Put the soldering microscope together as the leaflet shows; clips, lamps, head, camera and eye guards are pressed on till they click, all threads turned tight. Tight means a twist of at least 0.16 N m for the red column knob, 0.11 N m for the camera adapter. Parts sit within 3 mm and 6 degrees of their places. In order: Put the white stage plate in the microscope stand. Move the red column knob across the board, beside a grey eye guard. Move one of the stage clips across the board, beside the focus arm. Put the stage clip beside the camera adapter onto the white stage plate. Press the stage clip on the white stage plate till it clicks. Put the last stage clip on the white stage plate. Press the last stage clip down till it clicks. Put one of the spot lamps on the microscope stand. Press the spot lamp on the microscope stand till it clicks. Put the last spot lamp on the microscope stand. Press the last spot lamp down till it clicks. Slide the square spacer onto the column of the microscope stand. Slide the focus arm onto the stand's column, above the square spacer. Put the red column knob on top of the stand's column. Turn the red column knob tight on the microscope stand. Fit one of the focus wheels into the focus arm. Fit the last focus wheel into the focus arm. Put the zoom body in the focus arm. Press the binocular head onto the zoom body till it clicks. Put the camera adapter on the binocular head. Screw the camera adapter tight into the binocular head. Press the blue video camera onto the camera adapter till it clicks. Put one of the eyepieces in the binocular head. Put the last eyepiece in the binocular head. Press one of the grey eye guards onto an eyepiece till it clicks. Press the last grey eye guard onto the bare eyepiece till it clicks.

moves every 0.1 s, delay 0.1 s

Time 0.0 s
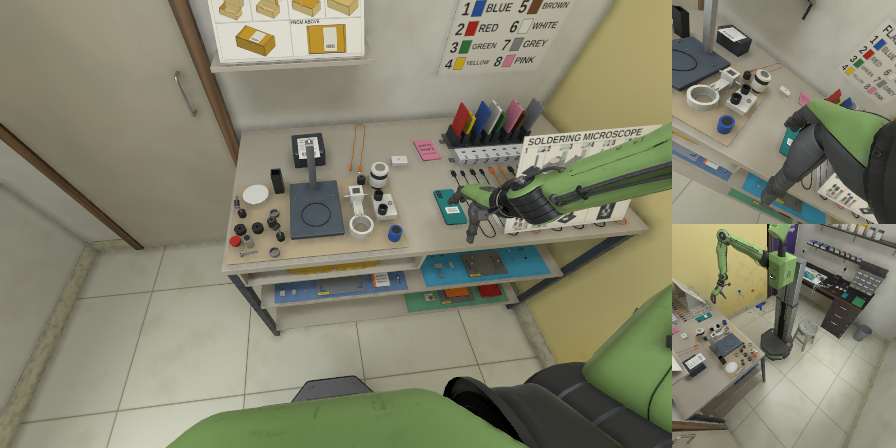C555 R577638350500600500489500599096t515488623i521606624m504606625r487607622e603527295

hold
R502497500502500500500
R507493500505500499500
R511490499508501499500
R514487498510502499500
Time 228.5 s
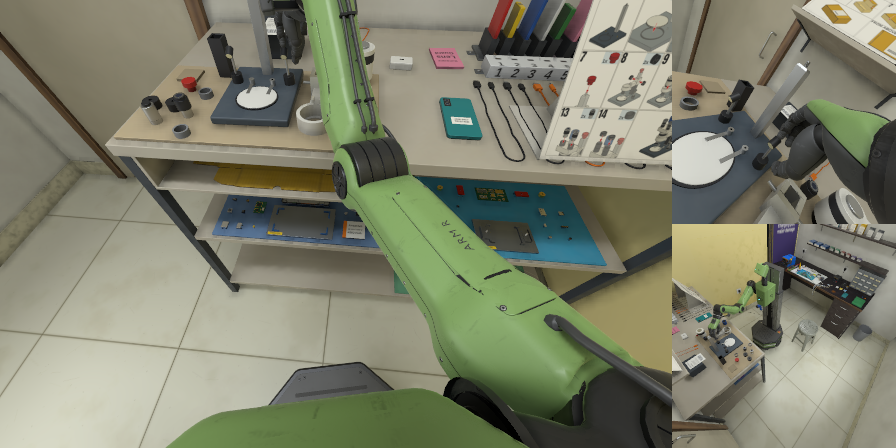C554 R475566410487595528463469587034t514524624i524575626m506570625r490540566e511570320

R501519502i499491499
R501521503i498490499
Ri498488499
R500520503i499489499
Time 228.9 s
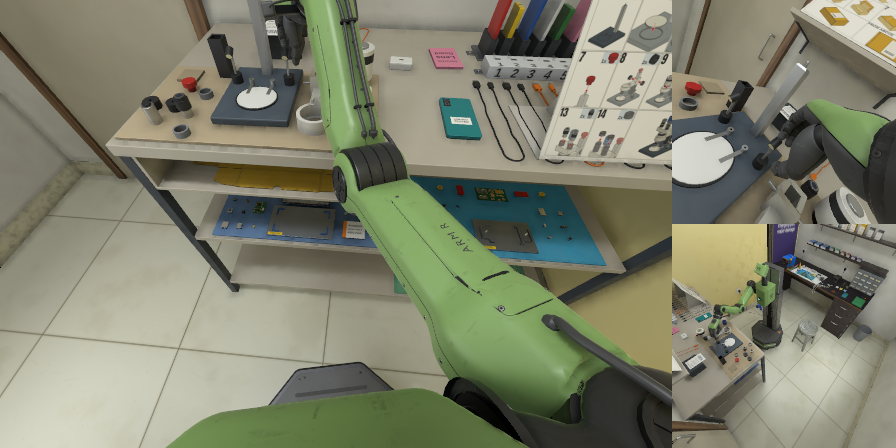C554 R475566410487594530463467587034t514523624i523574626m506570625r490540566e511572320

R500515504
R500509503i500489498
R500503503495500497500i500489498
R500498502
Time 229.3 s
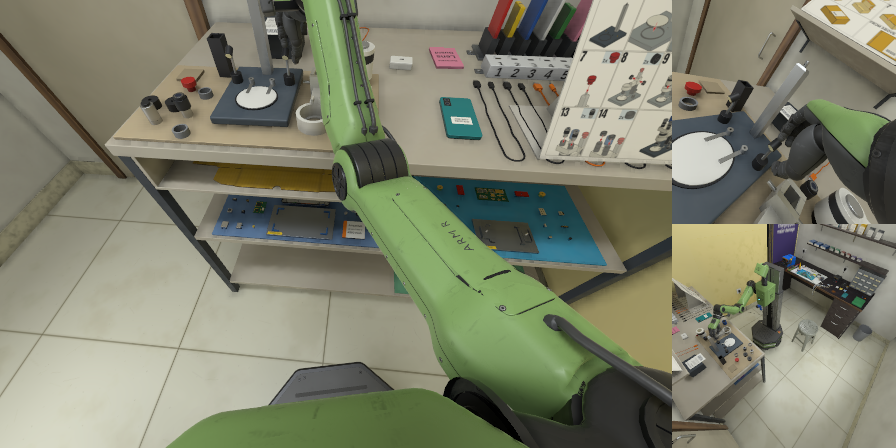C554 R475565409487595528463469587032t514523624i523571626m506570625r490540566e511570320

R500495500i500491498
R501493499
Ri501503501
Ri501507502
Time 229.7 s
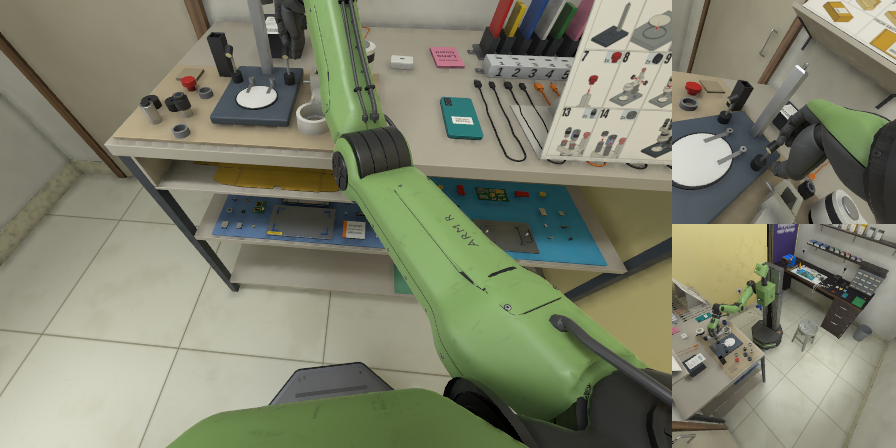C555 R475563409489596526462472588028t514523624i523562624m506570625r490540566e511566321

Ri500508501
hold
R500498499i500502500
R500494494
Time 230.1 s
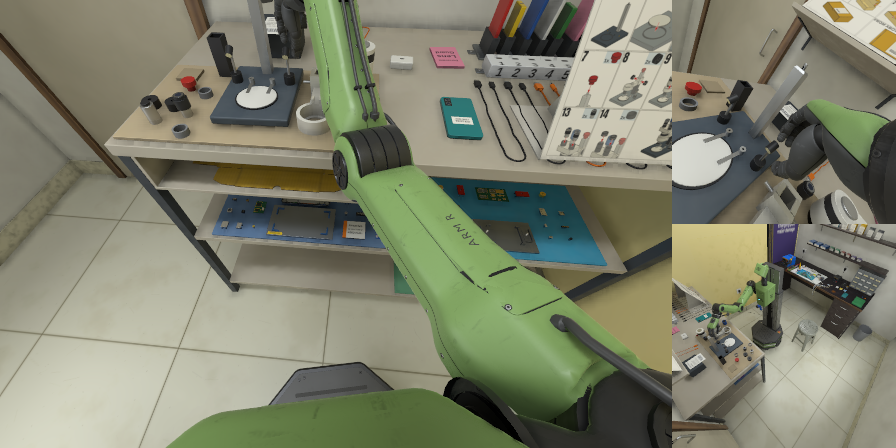C555 R475563409489596525462472588032t514524624i523570625m506570625r490540566e512565321

R499489487499500501500
R500486477498499501500
R501485469498499501500
R503487460497498502500
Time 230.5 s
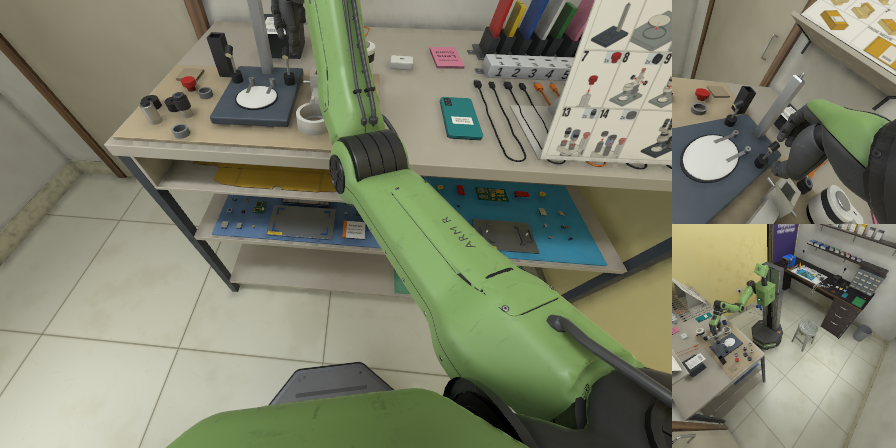C555 R476557400487596524461473588032t514524624i524570625m506570625r490540566e510568319

R505490454496498502500
R506493455496498501500
R506496460497498501500
R506499467497498501500
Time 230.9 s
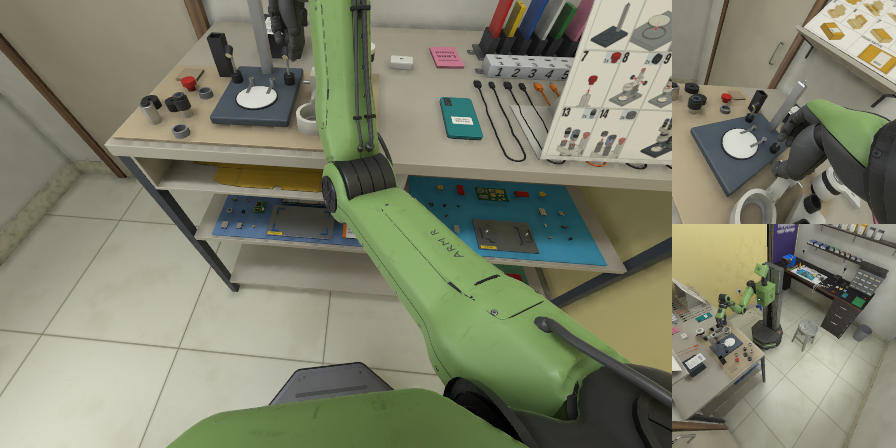C555 R478554381484597520460475588032t514524624i524570625m506570625r490540566e507575316

R504501475
R502501486
hold
R500500499499500500500
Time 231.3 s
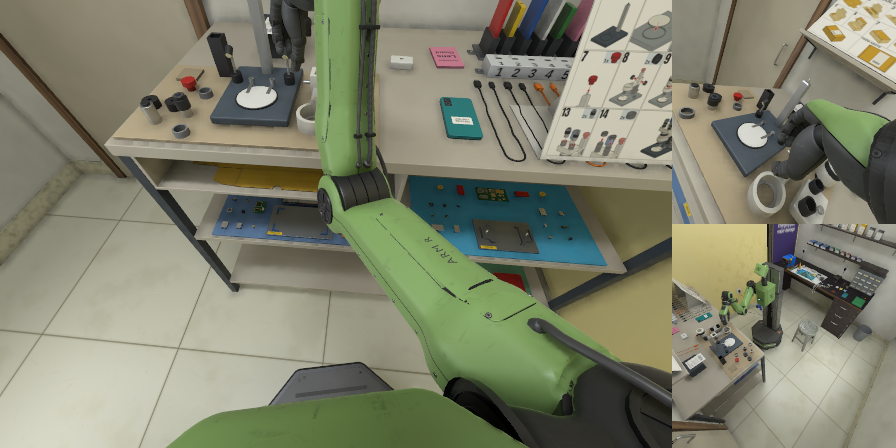C555 R480554375483597518459477588032t514524624i524570625m506570625r490540566e506578315

hold
hold
R500498500
R500493501e500493501
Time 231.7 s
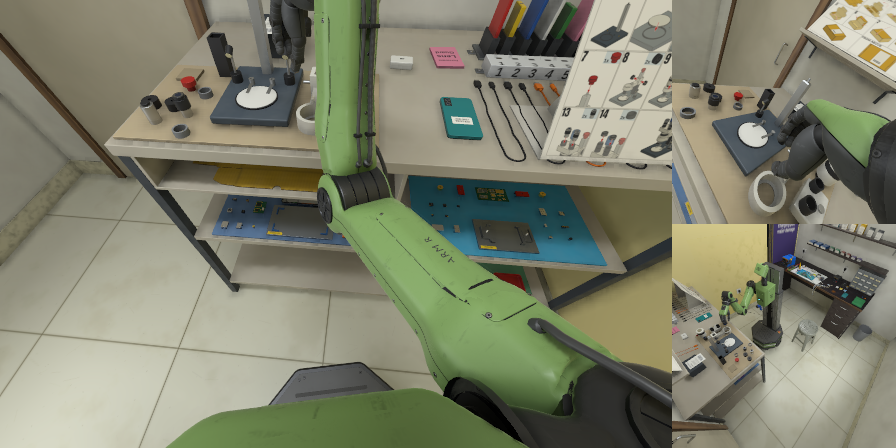C555 R480553374483597517459477588032t514524624i524570625m506570625r490540566e506577315

R500488500e500488500
R500483500e500484500
R500480500e500480500
R500476500e500476501
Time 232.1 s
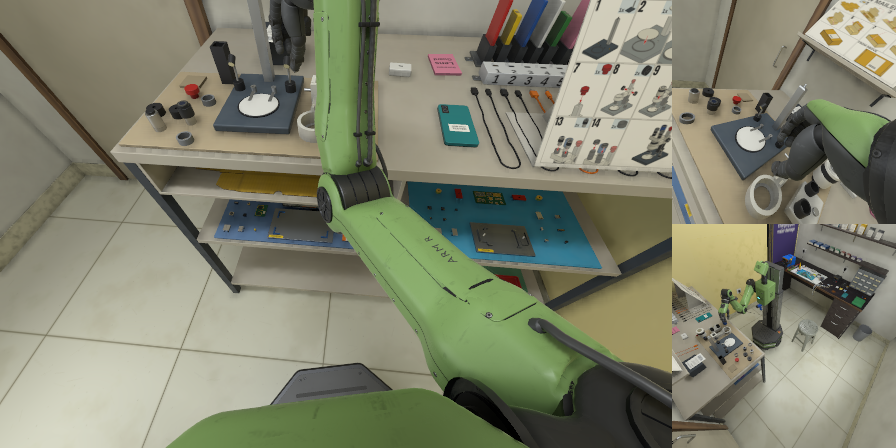C555 R479553374483597517459477588032t514524624i524570625m506570625r490540566e506578315

R500472500e500473502
R500472500e500473502
R500474500e500475501
R501477500e500477500
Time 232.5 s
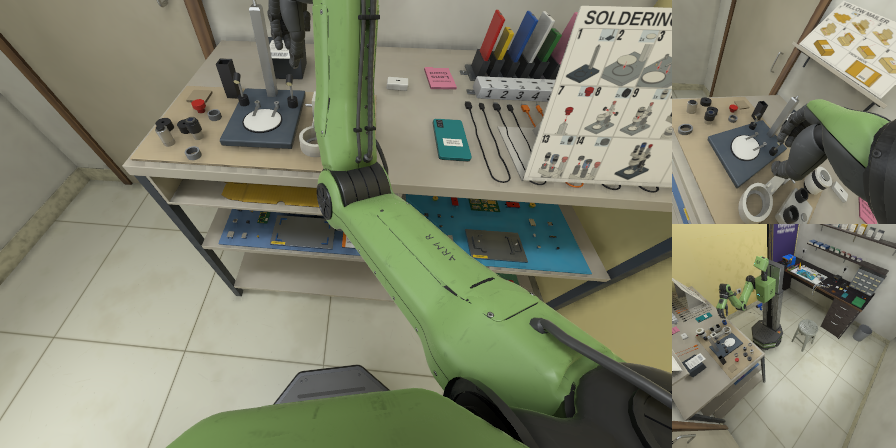C555 R479552374483597517459477588032t514524624i524570625m506570625r490540566e506577316

R501478500e500478500
R500477500e500477500
R500477500e500477500
R500477500e500477500
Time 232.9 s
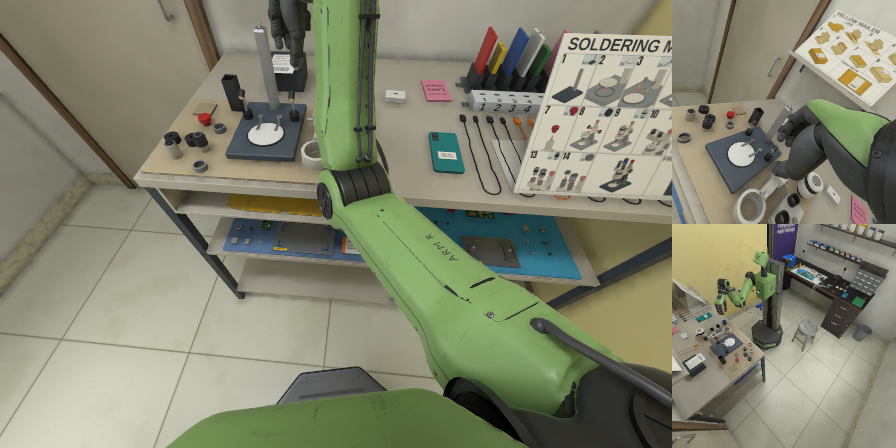C555 R479552374483597517459477588032t514524624i524570625m506570625r490540566e506576316

R500478500e500478500
R500478500e500478500
R500477500e500477500
R500477500e500477500
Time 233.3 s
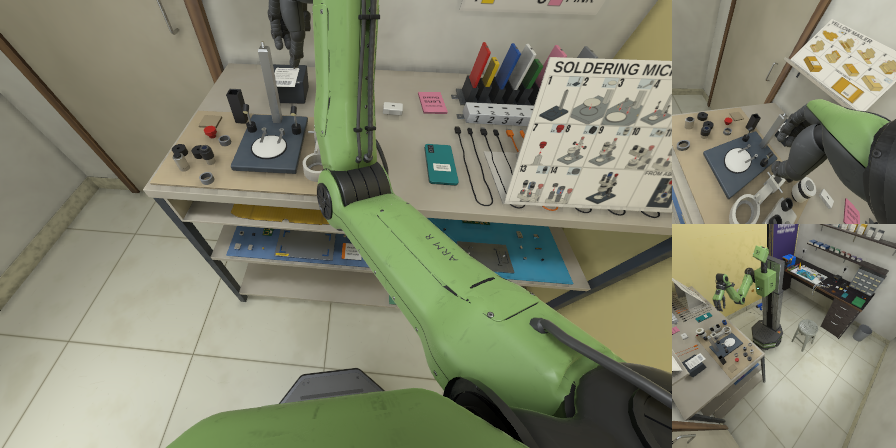C555 R479552374483597517459477588032t514524624i524570625m506570625r490540566e506576316

R500477500e500477500
R500478500e500478500
R500477500e500477500
R500478500e500478500
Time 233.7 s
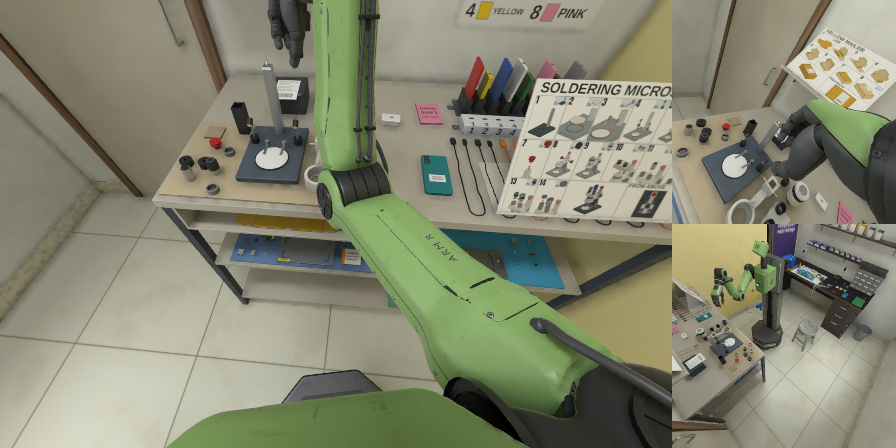C555 R479552374483597517459477588032t514524624i524570625m506570625r490540566e506576316

R500477500e500478500
R500479500e500479500
R500482500e500482499
R501488500e500487499
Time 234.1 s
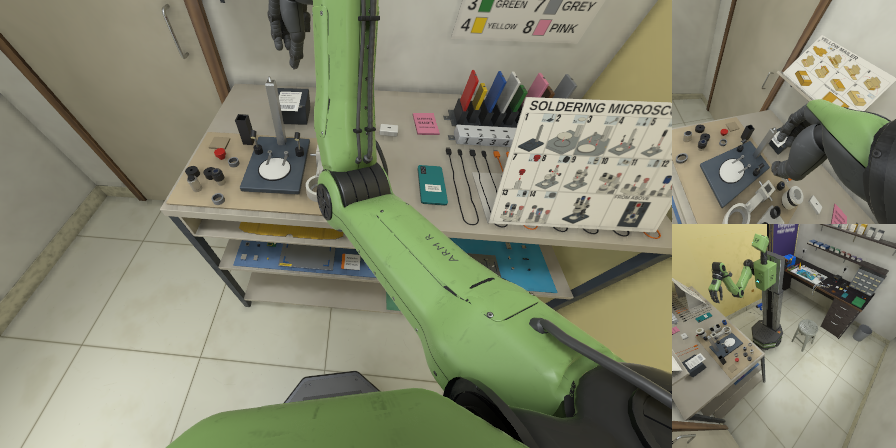C555 R479552374483597517459477588032t514524624i524570625m506570625r490540566e506577315

R500493500
R500497501
hold
hold
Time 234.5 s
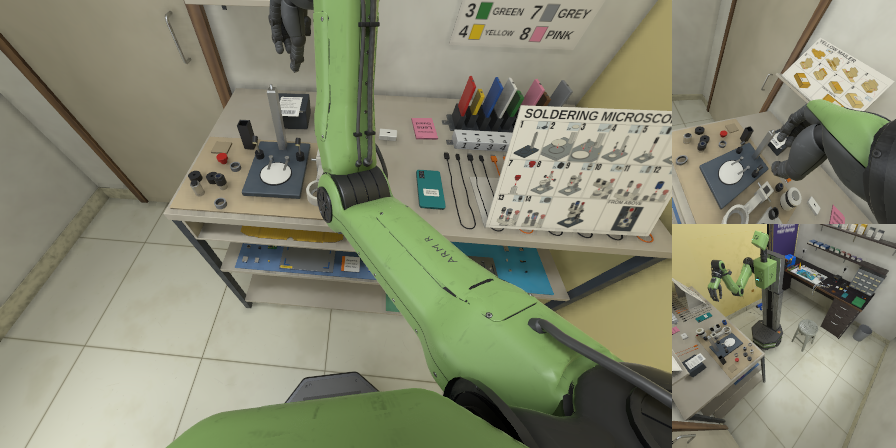C555 R479553374483597517459477588032t514524624i524570625m506570625r490540566e506577315

hold
B500500498
B500500488
B500500471
R502500500500500500500 B500500454
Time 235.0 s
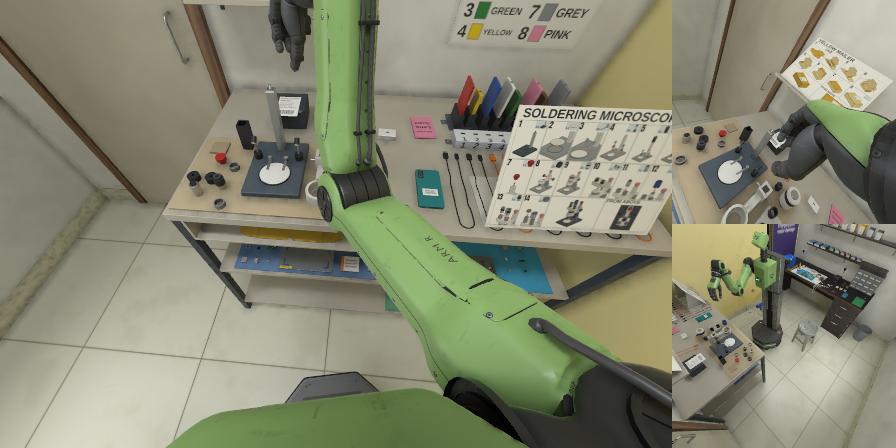C555 R480553374483597517459477588032t514524624i524570625m506570625r490540566e508577315

B500500443
R502499499 B500500442
B500500448
B500500462
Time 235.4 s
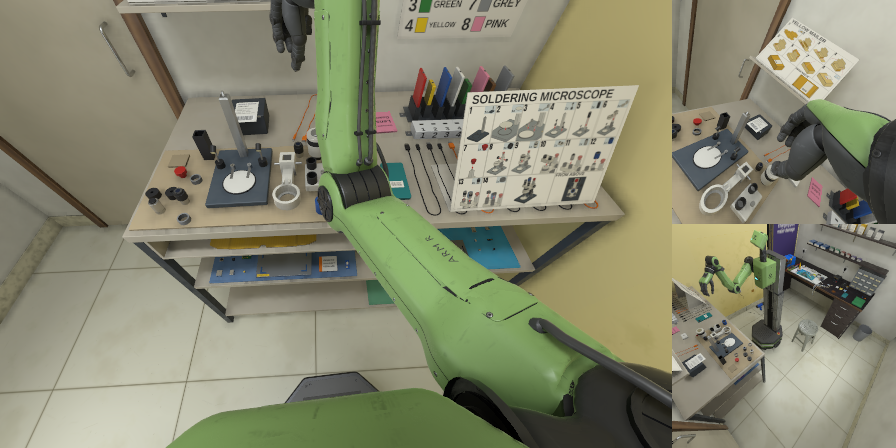C555 R480553374483597517459477588032t514524624i524570625m506570625r490540566e506577315

R498500500 B500500481
B506500496
R498500500 B518500502
B534500501
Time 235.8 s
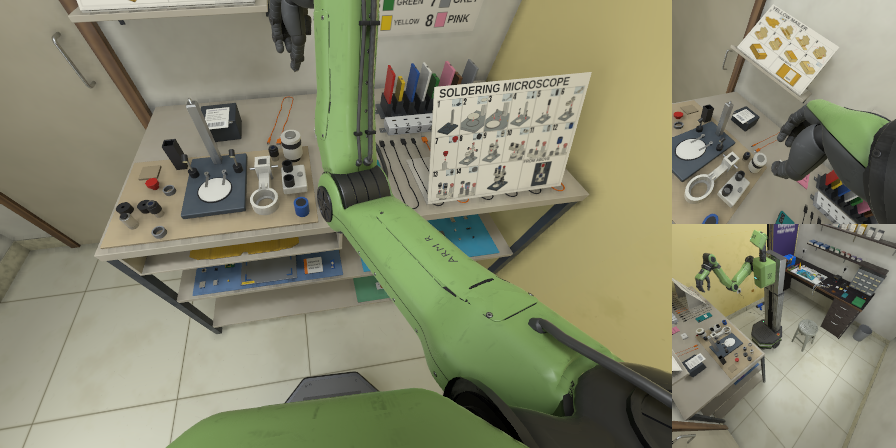C554 R480553375483597517459477588032t514524624i524570625m506570625r490540566e505577318

B546500501
B553500501
B553500501
B548500500
